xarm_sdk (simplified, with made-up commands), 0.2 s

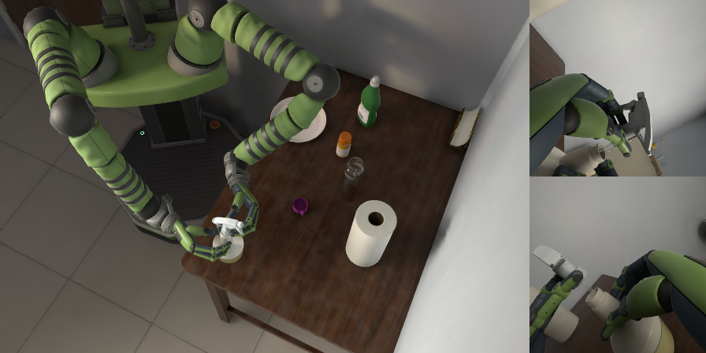R 640 202 106, 3 96 -27, 100 -1 6, 36, tips 15 13 147, 24 63 145, 6 65 144. L 642 214 186, 79 -59 16, -60 -80 -4, 26, tips 14 -23 147, 24 -62 143, 6 -66 145. Camera 1227 278 1487, -49 4 -87, 13 99 -3
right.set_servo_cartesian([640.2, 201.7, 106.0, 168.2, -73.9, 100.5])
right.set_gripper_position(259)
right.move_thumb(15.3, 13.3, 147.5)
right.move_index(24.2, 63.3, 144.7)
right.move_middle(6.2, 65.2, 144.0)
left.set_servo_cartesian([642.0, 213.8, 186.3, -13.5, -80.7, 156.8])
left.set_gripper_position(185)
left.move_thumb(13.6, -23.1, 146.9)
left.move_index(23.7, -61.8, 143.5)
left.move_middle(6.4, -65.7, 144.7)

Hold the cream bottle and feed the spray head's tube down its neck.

right.set_servo_cartesian([640.4, 202.0, 105.4, 168.6, -73.9, 100.2])
right.set_gripper_position(150)
right.move_thumb(16.5, 38.4, 147.6)
right.move_index(20.2, 42.8, 137.0)
right.move_middle(5.8, 56.1, 140.9)
left.set_servo_cartesian([636.4, 207.3, 171.1, -13.1, -80.8, 156.4])
left.set_gripper_position(79)
left.move_thumb(16.6, -47.0, 145.9)
left.move_index(20.7, -47.8, 138.5)
left.move_middle(6.3, -51.0, 138.5)
